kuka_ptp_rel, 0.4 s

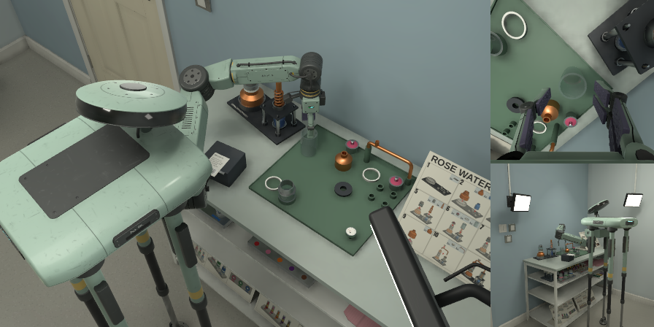R joints -50 106 79 98 -107 -98 -9, 724 -14 137, 0 0 -100, 67 74 0, 74. Torso joints 598. Base. Camera -257 -909 1442, 41 53 -75, 74 -67 -7

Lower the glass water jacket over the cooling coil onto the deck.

PTP_REL {A1 0.03, A2 -0.59, A3 0.48, A4 0.42, A5 0.59, A6 0.45, A7 -0.22}
